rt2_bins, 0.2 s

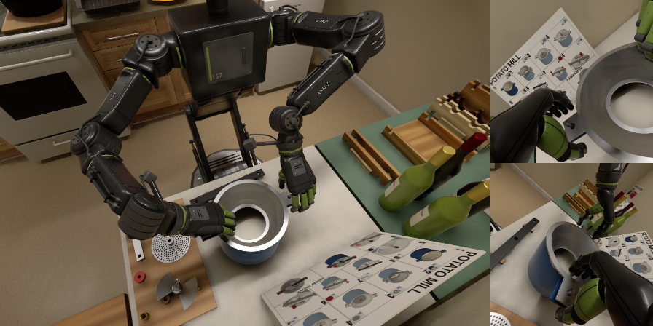R 537 -236 164, 3 1 -100, 1 100 1, 68, tips 15 5 125, 21 88 126, 4 88 125, -12 88 122, -28 91 108. L 540 -7 160, 1 0 -100, -100 3 -1, 62, tips 15 -8 124, 21 -86 125, 4 -85 125, -13 -86 122, -28 -88 109. Base. Camera 775 -247 759, -53 24 -81, 40 91 0

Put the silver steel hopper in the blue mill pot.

0 127 128 134 128 128 128 90 128 131 128 128 125 128 128 125 128 128 125 128 128 125 129 128 128 128 128 128 128 90 128 128 128 128 128 128 128 128 128 128 128 128 128 128 128 128 128 128
